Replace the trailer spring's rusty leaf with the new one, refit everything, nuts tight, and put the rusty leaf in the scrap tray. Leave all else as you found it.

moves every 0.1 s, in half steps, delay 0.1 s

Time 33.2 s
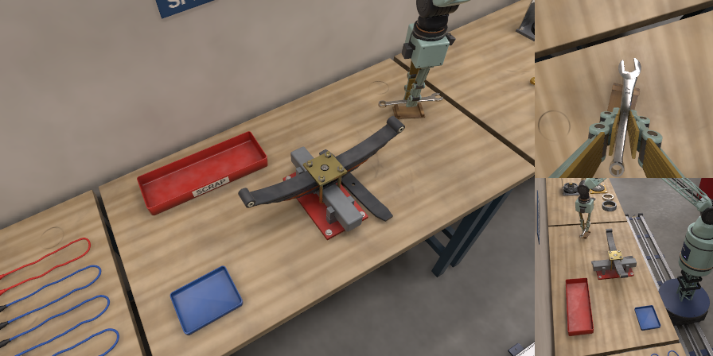C553 R601726495499600499499499400016e617568405

R504538501
R500528500502502498519
R498514500
hold
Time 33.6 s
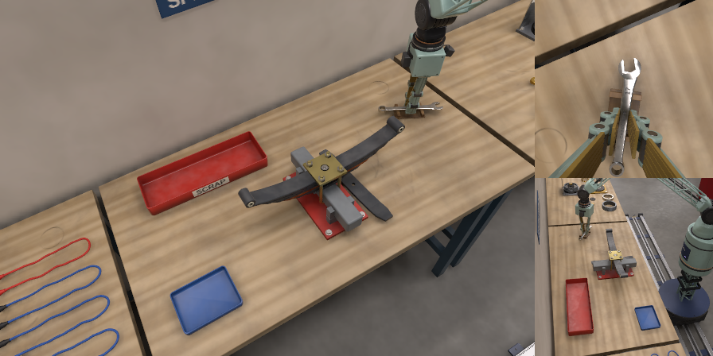C553 R602733496500600500495500400020e617572407

hold
hold
hold
hold
hold
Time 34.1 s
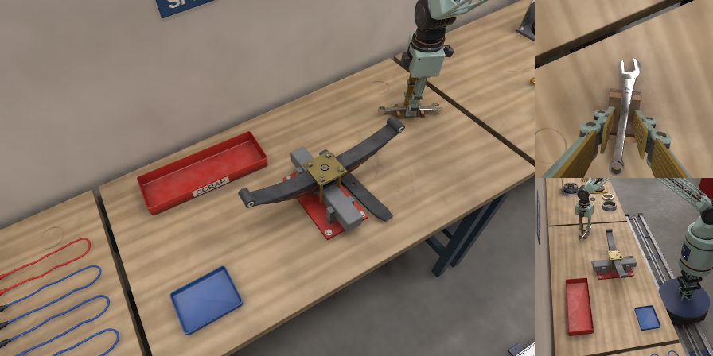C553 R602733496500600500495500400035e617571407

R500474500
R497444495500500500487
R483418477500502500500
R465414457500504500500
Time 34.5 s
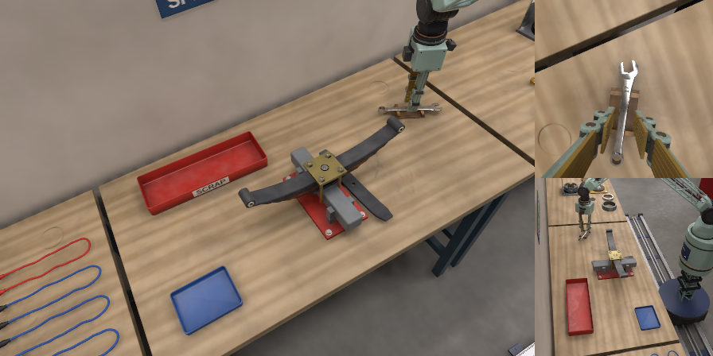C553 R600722494500600500495500400026e616564402

R448412438500504500500
R439412427498506500500
R436416423496506499500
R436416421496506499500
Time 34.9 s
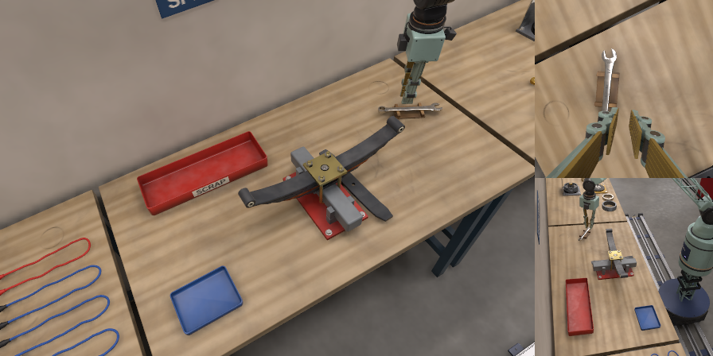C553 R588704479500600502491502400022e611547387

R436416421496506501500
R436418423494506501500
R434424420494506499500
R431430416494506499500
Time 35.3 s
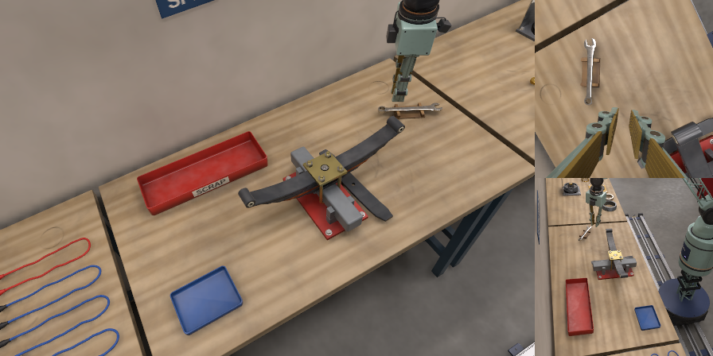C553 R575686462500600502486502401022e606533370

R426450409496508501500
R422474403494508501500
R419494400494508501500
R417504400496508501500
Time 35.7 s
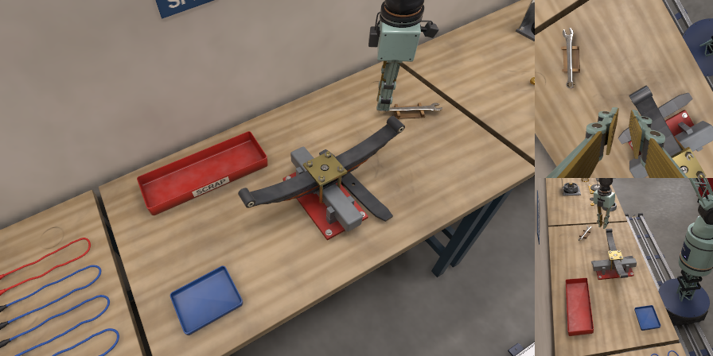C553 R558679442500600502480502402022e599524355

R419516400496508501500
R419524400496508501500
R418528402496508501500
R420530402496508501500
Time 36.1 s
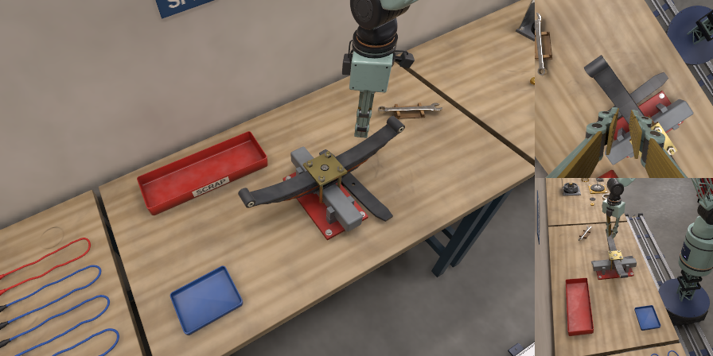C553 R541683421501600502474502403022e590521345

R434532418496506501500
R452534441495504503500
R474538468
R491540489
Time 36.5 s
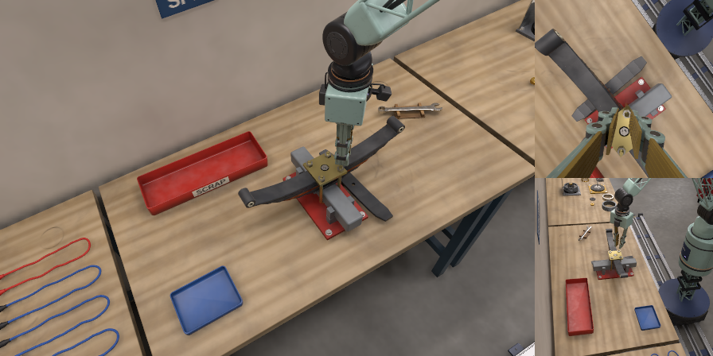C553 R530690408501600501471502404022e582523342

R500540500
R500532500
R500520500
hold
